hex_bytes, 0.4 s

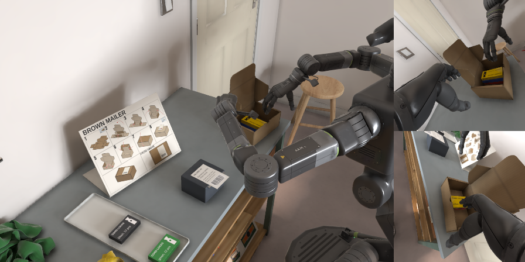R 354 947 1451, -2 100 0, -97 -2 -23, 96, tips 15 -13 123, 21 106 124, 4 105 127, -12 107 121, -28 102 103. L 134 877 1317, 6 88 48, -14 48 -86, 73, tips 15 -3 124, 21 -91 126, 4 -92 125, -12 -93 122, -28 -94 107. Base. Camera 1831, 0 59 81, 100 0 0

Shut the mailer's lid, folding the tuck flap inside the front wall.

6AA60D7EE5E083E67C0008008008008008008007FF80C7F98008008008008008007FB6215FC9DA6985F67308017BA8027FD8478017FA84E80180085C80080185B806800800800
